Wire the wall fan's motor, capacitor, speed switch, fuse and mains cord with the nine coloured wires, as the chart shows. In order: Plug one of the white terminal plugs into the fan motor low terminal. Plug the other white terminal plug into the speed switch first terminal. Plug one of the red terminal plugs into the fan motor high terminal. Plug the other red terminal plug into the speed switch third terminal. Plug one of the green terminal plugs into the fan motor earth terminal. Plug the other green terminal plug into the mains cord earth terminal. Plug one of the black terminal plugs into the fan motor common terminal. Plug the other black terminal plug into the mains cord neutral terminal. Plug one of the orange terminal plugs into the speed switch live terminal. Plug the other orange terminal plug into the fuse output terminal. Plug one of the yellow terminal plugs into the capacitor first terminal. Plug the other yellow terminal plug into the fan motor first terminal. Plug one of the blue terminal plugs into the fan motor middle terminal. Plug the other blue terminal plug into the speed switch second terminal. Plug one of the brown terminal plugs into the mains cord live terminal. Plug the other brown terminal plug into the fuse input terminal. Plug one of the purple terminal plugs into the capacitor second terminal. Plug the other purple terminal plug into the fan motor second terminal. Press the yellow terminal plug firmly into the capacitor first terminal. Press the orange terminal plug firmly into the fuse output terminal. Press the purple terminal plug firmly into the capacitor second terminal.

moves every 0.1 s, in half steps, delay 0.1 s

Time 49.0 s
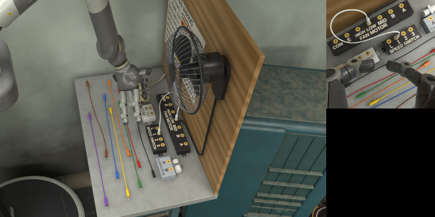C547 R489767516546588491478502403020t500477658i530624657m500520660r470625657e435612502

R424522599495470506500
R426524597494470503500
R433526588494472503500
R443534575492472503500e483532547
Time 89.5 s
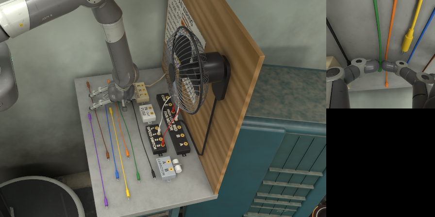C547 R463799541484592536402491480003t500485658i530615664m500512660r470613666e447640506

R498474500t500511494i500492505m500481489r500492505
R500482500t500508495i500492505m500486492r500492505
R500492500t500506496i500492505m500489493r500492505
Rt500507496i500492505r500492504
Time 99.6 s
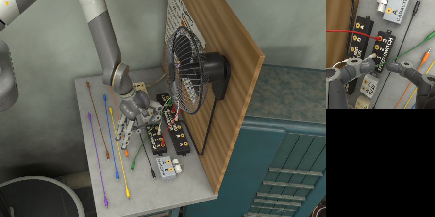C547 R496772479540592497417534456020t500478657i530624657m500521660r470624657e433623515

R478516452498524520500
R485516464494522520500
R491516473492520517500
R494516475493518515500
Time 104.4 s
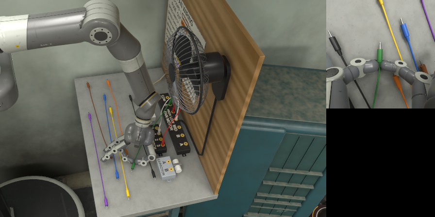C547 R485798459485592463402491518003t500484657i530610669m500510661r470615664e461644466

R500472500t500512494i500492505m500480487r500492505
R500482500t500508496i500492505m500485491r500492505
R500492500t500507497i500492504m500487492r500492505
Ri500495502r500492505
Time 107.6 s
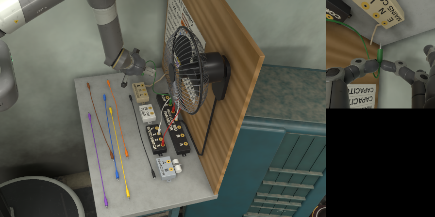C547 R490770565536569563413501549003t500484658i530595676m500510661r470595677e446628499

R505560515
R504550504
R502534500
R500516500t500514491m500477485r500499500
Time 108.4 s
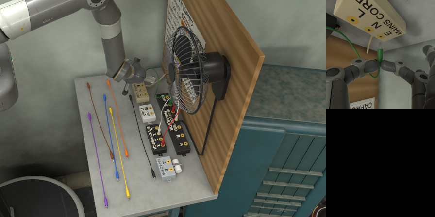C547 R491781567536567565413500549003t500484658i530592677m500510662r470592677e449640501

Ri500501499
R500502500
R500510502
R500516502
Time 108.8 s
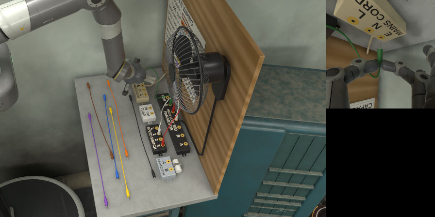C547 R491782567536567565413500549003t500484658i530593676m500510662r470594677e450641502

R500514502
R500510500
R500508498
R498506496498500500500
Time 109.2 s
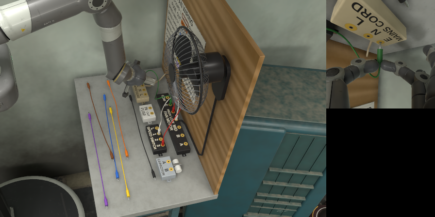C547 R491785567536567565413500549003t500484658i530593676m500510662r470594677e450643502

R495504493492502503500
R493506487485500509500t500508495i500502500m500486491r500501499
R492506483481500512500t500510494m500483490
R492508483477500514500t500512493m500481488
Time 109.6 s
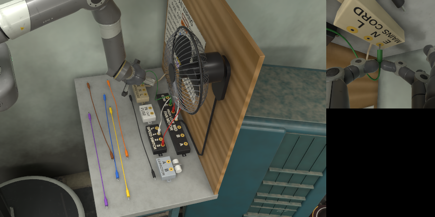C547 R490785565533574558413500549003t500484658i530595676m500510661r470594676e449639503

R495510491477500514500t500513492m500479487
R498510498479500510500t500514491m500477485
R500512498t500513492i500499500m500479487r500499500
R500516498t500514491m500477485
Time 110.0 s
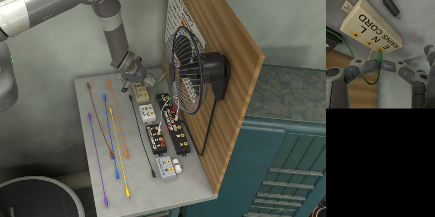C547 R489787564527583548413501549003t500484658i530595676m500510661r470594676e447637504

R500520498t500515490m500476484
R500520498r500501500
R500518500
R500514500498500502500
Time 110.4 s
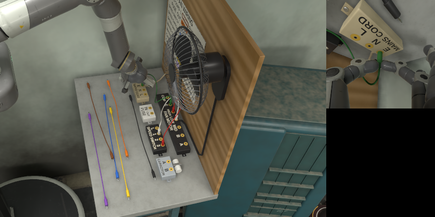C547 R489788564527583548413501549003t500484658i530594676m500510661r470595676e447638504

hold
hold
R500508500
R500504500
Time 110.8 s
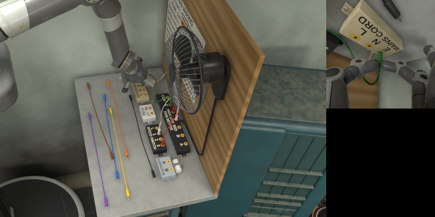C547 R489788564527584547413501549003t500484658i530594676m500510661r470595676e447638504

R500500500t500515491m500475483
R500498500
R500496500
Rt500513493i500499500m500479487r500498501
Rt500510494i500498501m500483489
R500498500t500512493i500499500m500481488
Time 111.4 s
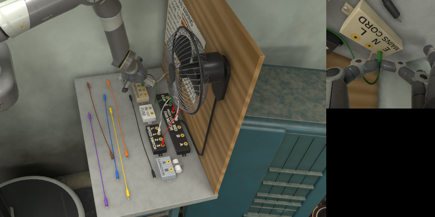C547 R489788564527584547413500549003t500484659i530593677m500510662r470593677e447638504

Ri500501500m500480487r500501500
Rt500508494i500509496m500487490r500509496
Rt500500498i500517491m500500496r500519489
Rt500494499i500520488m500509498r500522486
Rt500493499i500516490m500511499
Ri500514490r500512491
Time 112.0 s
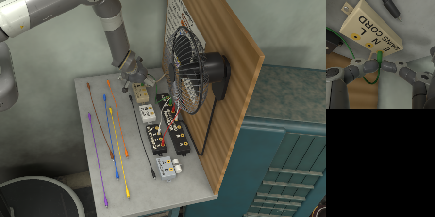C547 R489787564527584547413500549009t500482658i530611667m500514659r470613666e447637504

Ri500510492m500504501r500508494
Rt500499500i500508494r500506495
Rr500504497
R498494496
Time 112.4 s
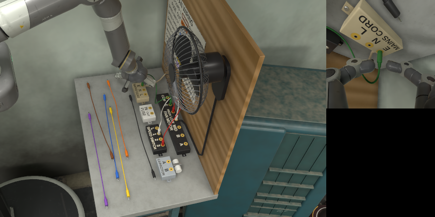C547 R489787564527584547413500549020t500477657i530624657m500520660r470623658e447637504

R495484491
R491472485
R490460477
R494452461
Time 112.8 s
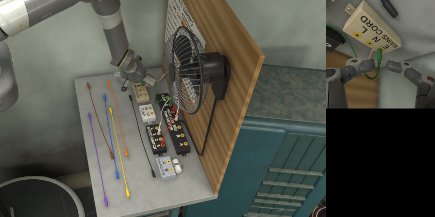C547 R488783562527584547413500549020t500477657i530625657m500520660r470625657e446631502

R497450447
R502448434498498500500
R508450420492492499500
R510460413478482496500
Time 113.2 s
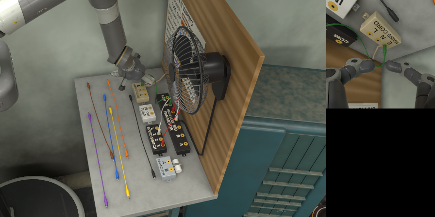C547 R488772549527585546412502548020t500477657i530625657m500520660r470625657e445619490

R511472407464472495500
R511488407458464494500
R513498407458462496500
R513504409456460498500
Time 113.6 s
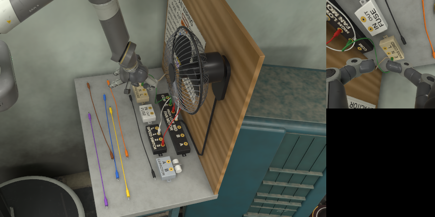C547 R490767528522593529404516524020t500477657i530625657m500520660r470625657e445612479

R513506409456458498500e512504457
R510508413458458500500e511508469
R510508415460456502500
R512510415462454502500
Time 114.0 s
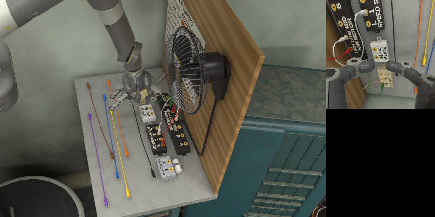C547 R492768508518598505403519487020t500477657i530625657m500520660r470625657e447613470

R512510415462454502500
R510508417463452505500
R510508415465452507500
R511510411469450507500
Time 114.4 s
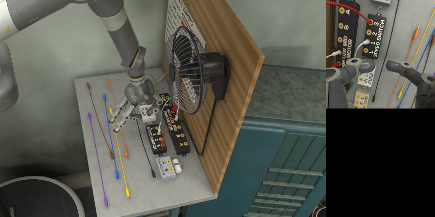C547 R494770489517597484415507448020t500477657i530625657m500520660r470625657e449615467

R511510409473450507500
R509508408475448506500
R507508406477448506500
R509508406483448506500
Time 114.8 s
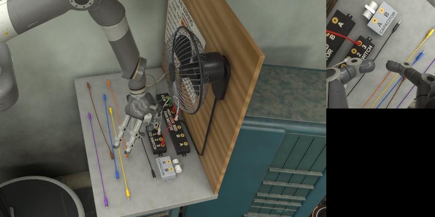C547 R497772468521594473442490419020t500477657i530625657m500520660r470625657e450616462

R509512406487448505500e503502450
R508518416490448503500e503508446
R505526430494452501500e506516440
R503536448498454500500e507528426
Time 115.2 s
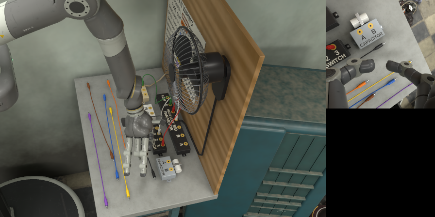C547 R499775449529592474479479404020t500477657i530625657m500520660r470625657e451618450

R502544462502456498500e506540412
R501548472504458496500e502548400
R502546480507462495500e493552389
R501536486509466493500e484550390
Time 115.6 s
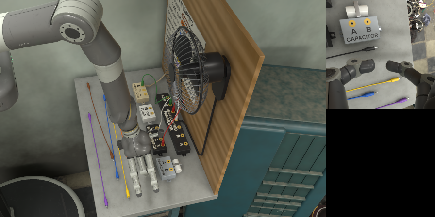C547 R499785441536592485512480403020t500477657i530625657m500520660r470625657e452628430

R501524490509470491500e477540401
R502510496507482493500
hold
hold
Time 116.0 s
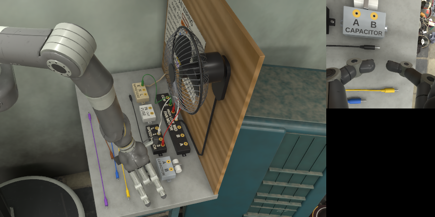C547 R499789439542591497529483406020t500477657i530625657m500520660r470625657e449633418

hold
R514504505
R529508511
R539514514
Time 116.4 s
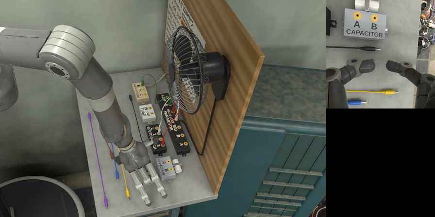C547 R502790440542591497528484405020t500477657i530625657m500520660r470625657e450634419

R541520514
R529524509
R516528506
R506524501
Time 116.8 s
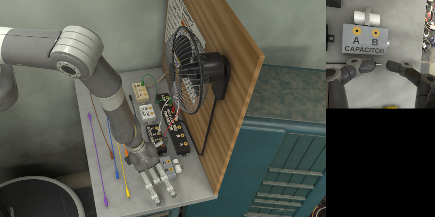C547 R509795442542591497528484405020t500477657i530625657m500520660r470625657e454640424

R500520500
R494512497t500500501
R484510494
R475510492
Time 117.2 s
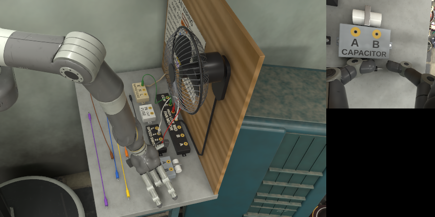C547 R509797443542591497528484405018t500479656i530625657m500520660r470625657e454642423

R469510489t500498503
R469508489
R480496494t500499501
R492480497
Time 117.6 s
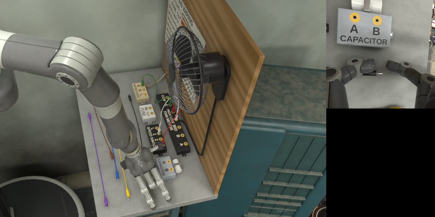C547 R503798441542591497528484405019t500478658i530625657m500520660r470625657e452642418

R502466502
R506462503
R504468502
R504480500
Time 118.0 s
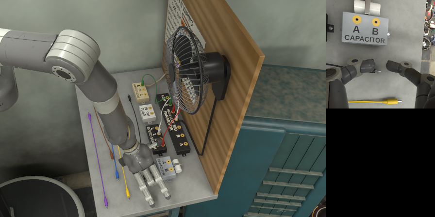C547 R503792441542591497528484405019t500478658i530625657m500520660r470625657e451635420

hold
hold
hold
R497490508503500506500
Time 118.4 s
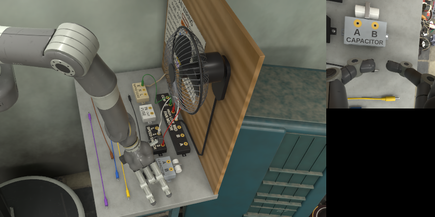C547 R504790441542591497528484405019t500478658i530625657m500520660r470625657e451634421

R494476518507500513500
R491456535509500515500
R485444553508500517500
R479448574508500517500
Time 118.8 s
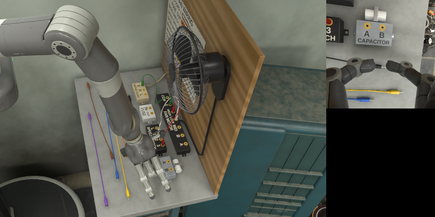C547 R501782448532595502529492405019t500478658i530625657m500520660r470625657e450623432

R473460594508502517500
R465478609508500517500
R462490621507500515500
R460498627505500513500
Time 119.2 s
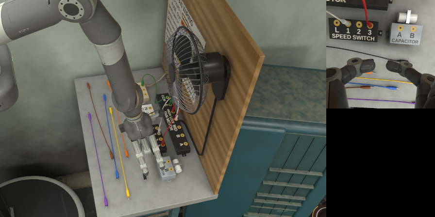C547 R494776471521597509529502404019t500478658i530625657m500520660r470625657e450615456

R460500627503500508500
R458500627
R458500625
R458500623498500498500
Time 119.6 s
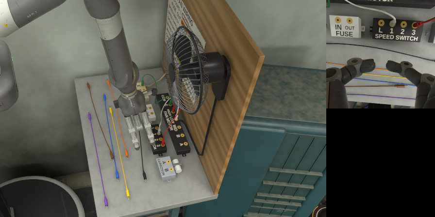C547 R485776499518598510528505404019t500478658i530625657m500520660r470625657e446614480

R461500619495500493500
R461502611493500489500
R464506603493500487500
R470518588493500487500e457524590
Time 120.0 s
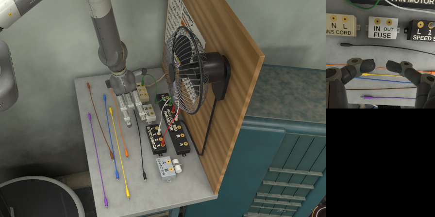C547 R476777524525597506528498404019t500478658i530625657m500520660r470625657e436615504

R473532574491500485500e467538577
R481544554492502483500e482550561
R487550535492500483500e491556551
R494542522492500483500e492550541
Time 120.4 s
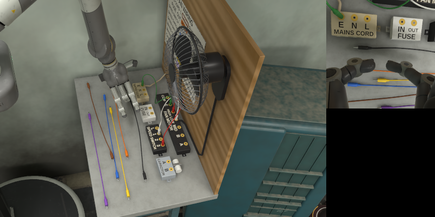C547 R472786536535594499527489404019t500478658i530625657m500520660r470625657e430625519

R495528514493500485500e489536531
R497512506495500491500e492518517
Re497506506
hold
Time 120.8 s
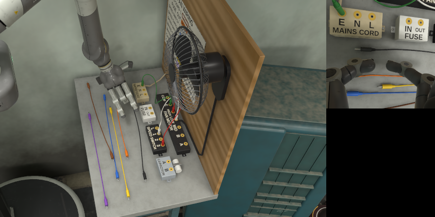C547 R472789538542591495526483405019t500478658i530625657m500520660r470625657e428630524

hold
R513502507
R529508513
R539514514
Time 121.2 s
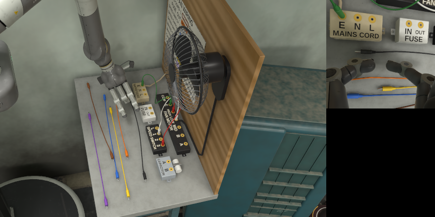C547 R475790540542591495526483405019t500478658i530625657m500520660r470625657e429632525

R541520514
R529524511
R514528505
R506524503
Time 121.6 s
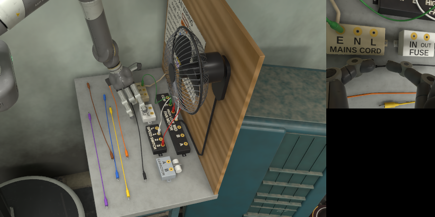C547 R481795542541591495526483405019t500478658i530625657m500520660r470625657e430638526

R500520500
R494512497
R486506495
R477506492t500499500
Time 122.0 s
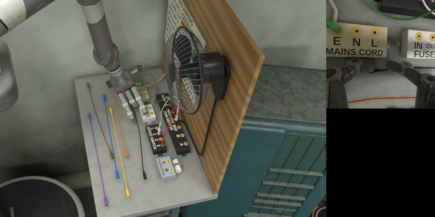C547 R480798541541591495526484405019t500478658i530625657m500520660r470625657e431640526

R471502493
R469500493
R469498491
R473498491
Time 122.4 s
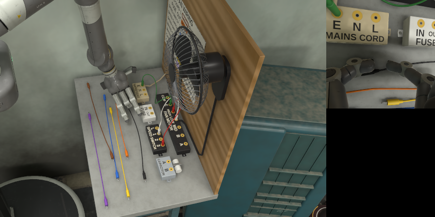C547 R473798540542591495526483405020t500477658i530625657m500520660r470625657e430639526

R482496494
R492482497
R502466500
R506462501
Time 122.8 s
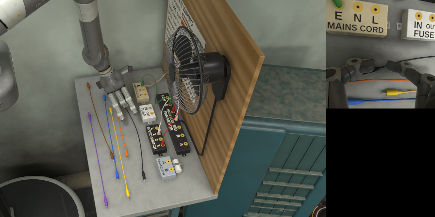C547 R471794539542591496526483405020t500477658i530625657m500520660r470625657e429635526

R506468501
R504482502
R502494500500500500500
hold
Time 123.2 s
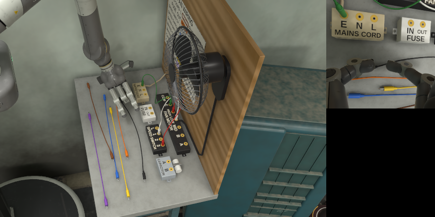C547 R472790540542591496526484405020t500477658i530625657m500520660r470625657e428631525

hold
hold
hold
hold
